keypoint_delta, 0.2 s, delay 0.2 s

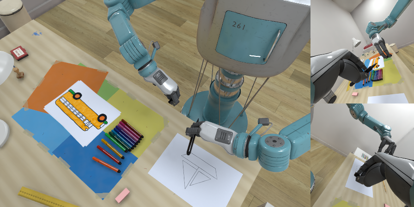R 44 668 453, 21 98 0, 67 -15 -73, 6, tips 15 36 124, 21 57 126, 5 57 125. L 109 628 299, -39 84 37, 86 48 -19, 6, tips 15 -36 124, 21 -57 125, 4 -57 125. Camera 875, -2 84 54, 100 2 0

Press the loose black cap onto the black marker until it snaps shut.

R565454452518494511516494528t500507498i500495498m499498499 L500500500495497501505503499t502480492i500513495m500506497
